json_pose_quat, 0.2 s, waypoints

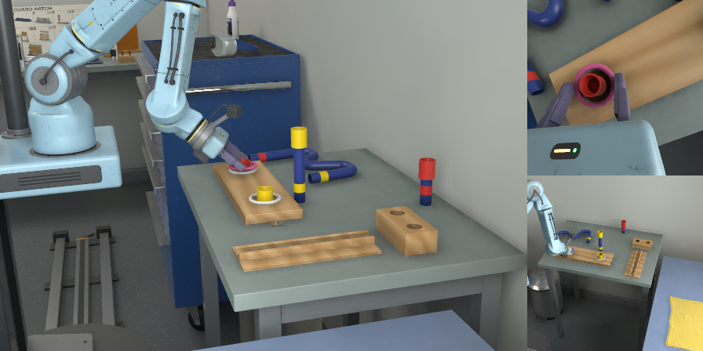R 428 -282 42, 72 -24 -65, -30 -95 2, 62. Base. Camera 141 -1644 461, 23 92 -30, 97 -25 -3
{"arm": {"position": [0.428, -0.282, 0.042], "rotation": [0.073, 0.900, -0.132, 0.409], "gripper": 0.062}, "base": [0.000, 0.000, 0.000]}

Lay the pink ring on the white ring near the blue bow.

{"arm": {"gripper": 0.072}}
